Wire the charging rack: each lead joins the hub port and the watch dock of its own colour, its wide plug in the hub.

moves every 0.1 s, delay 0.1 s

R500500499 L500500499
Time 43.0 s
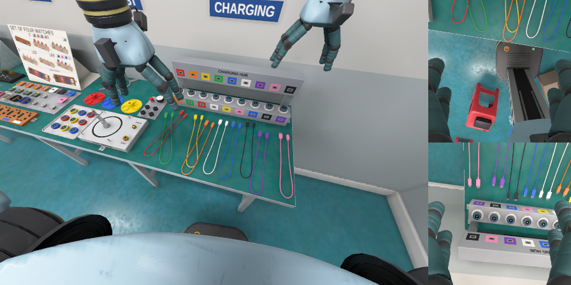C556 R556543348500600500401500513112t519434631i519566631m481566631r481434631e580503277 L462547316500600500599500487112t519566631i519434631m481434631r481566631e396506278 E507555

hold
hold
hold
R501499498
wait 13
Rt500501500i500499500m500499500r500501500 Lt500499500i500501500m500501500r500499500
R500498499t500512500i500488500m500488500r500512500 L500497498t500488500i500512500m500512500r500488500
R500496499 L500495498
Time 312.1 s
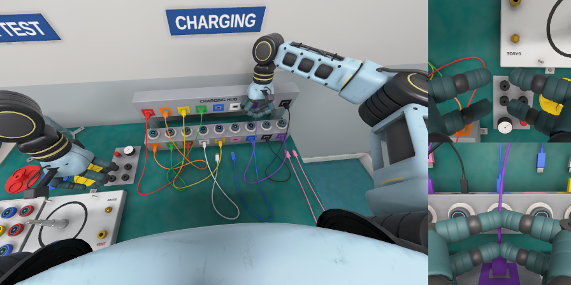C558 R538598344503597476400501491000t519496609i519505610m481505609r481494609e590544303 L418593280502598480400500491014t519515609i519485609m481485609r481515609e370545230 E494557

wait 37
Rr500519479
Rt500508491i500485484m500486485r500514485
Rt500497498i500498495m500499495r500502495
Rt500490500i500508499m500509499r500492499
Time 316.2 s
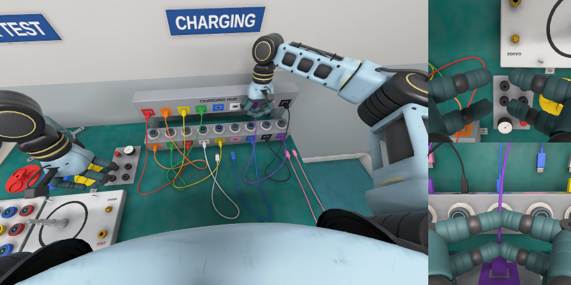C558 R538598345504597476400501491000t519495608i519505609m481505609r481494609e589544303 L418593280502598480400500491014t519515609i519485609m481485609r481515609e370545231 E494557

Rt500490501i500510500m500511500r500491500
Rm500511501r500490501
Rm500509502r500491502
Rm500502501
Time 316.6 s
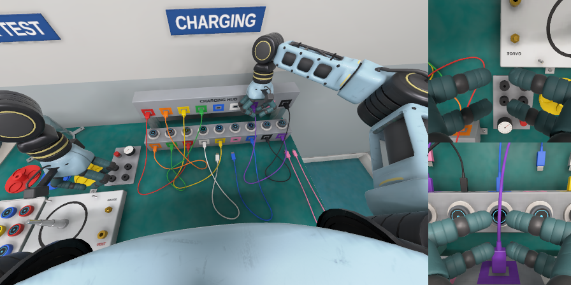C558 R538598345504597476400501491013t519485609i519514609m481516609r481484608e589544303 L418593279502598480400500491014t519515609i519485609m481485609r481515609e370545230 E494557

R501499498r500499501
Rm500498500r500502500
R501499498r500503500
R500498498
R501497496
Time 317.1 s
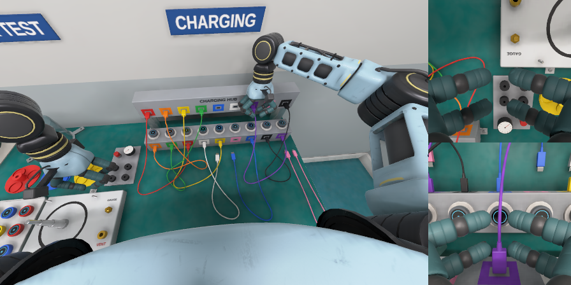C558 R538598344504597476400501491014t519485609i519515609m481516609r481484609e590544303 L418593279502598480400500491014t519515609i519485609m481485609r481515609e370545230 E494557

R503493489
R508490480
R518495471
R529504466
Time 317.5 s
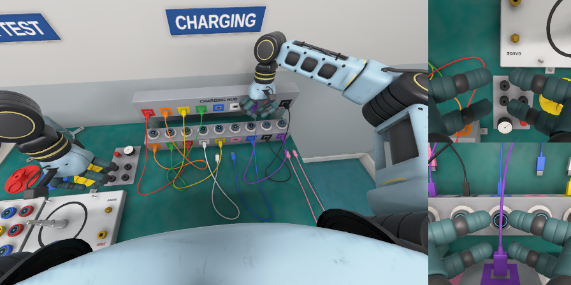C558 R539595340504597476400501491014t519485609i519515609m481515609r481485609e595544299 L418593279502598480400500491014t519515609i519485609m481485609r481515609e370545230 E494557

R537514464
R541520464499499501500
R542523464
R542523464
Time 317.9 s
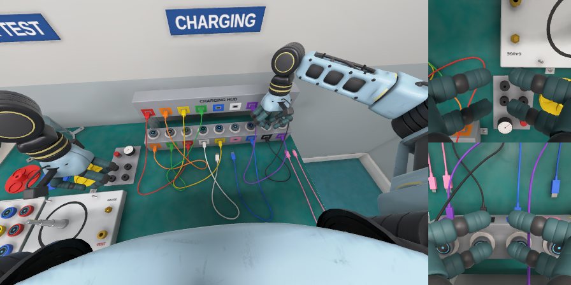C558 R551600328503597477400501490014t519485609i519515609m481515609r481485609e608546288 L418593279502598480400500491014t519515609i519485609m481485609r481515609e370545230 E494557

R542523464
R542523464499499500500
R541523464
R540524465
